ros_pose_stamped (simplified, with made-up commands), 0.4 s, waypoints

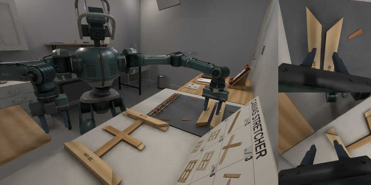R 425 -237 121, 0 1 -100, -15 99 1, 54. L 533 496 81, 0 -1 -100, -94 -35 1, 49. Base. Camera 942 -122 422, -85 39 -35, 41 91 0
right_pose: {position: {x: 0.4245, y: -0.2365, z: 0.1208}, orientation: {x: -0.076, y: 0.997, z: 0.007, w: 0.002}}
right_gripper: {position: 0.0535}
left_pose: {position: {x: 0.5329, y: 0.4957, z: 0.0811}, orientation: {x: 0.822, y: -0.569, z: 0.003, w: 0.007}}
left_gripper: {position: 0.0494}
base: {forward: 0.0000, left: 0.0000, turn_left: 0.000}

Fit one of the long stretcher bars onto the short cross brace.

right_pose: {position: {x: 0.4247, y: -0.2367, z: 0.1209}, orientation: {x: -0.076, y: 0.997, z: 0.007, w: 0.002}}
left_pose: {position: {x: 0.5459, y: 0.5469, z: 0.0592}, orientation: {x: 0.863, y: -0.505, z: 0.001, w: 0.002}}
base: {forward: 0.0000, left: -0.0003, turn_left: 0.000}
